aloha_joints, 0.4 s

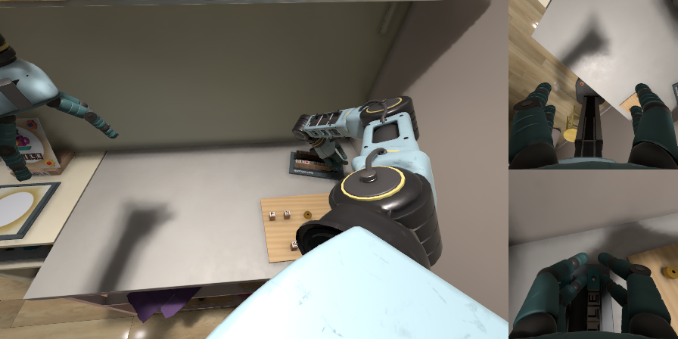R joints 53 80 -91 67 65 -90 -127, 222 -688 878, -63 -41 -65, -55 84 0, 12, tips 19 -14 131, 19 14 131, -19 15 131, -19 -15 131. L joints 122 -4 -107 48 -54 98 -39, 513 -31 1225, 0 0 -100, 0 -100 0, 112, tips 19 66 131, 19 -66 131, -19 -66 131, -19 66 131. Torso joints 760. Base. Camera 106 -60 1457, 44 -48 -76, -74 -68 0
[2.133, -0.077, -1.859, 0.842, -0.940, 1.716, -0.688, 1.00, 0.019, 0.066, 0.131, 0.019, -0.066, 0.131, -0.019, -0.066, 0.131, -0.019, 0.066, 0.131, 0.922, 1.394, -1.583, 1.175, 1.133, -1.577, -2.217, 0.11, 0.019, -0.014, 0.131, 0.019, 0.014, 0.131, -0.019, 0.015, 0.131, -0.019, -0.015, 0.131, 0.760, 0.000, 0.000, 0.000]

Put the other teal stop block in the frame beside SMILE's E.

[2.131, -0.083, -1.860, 0.833, -0.941, 1.718, -0.690, 1.00, 0.019, 0.066, 0.131, 0.019, -0.066, 0.131, -0.019, -0.066, 0.131, -0.019, 0.066, 0.131, 0.899, 1.357, -1.590, 1.125, 1.142, -1.545, -2.217, 0.11, 0.019, -0.015, 0.132, 0.019, 0.014, 0.131, -0.019, 0.008, 0.129, -0.019, -0.008, 0.129, 0.760, 0.000, 0.000, 0.000]
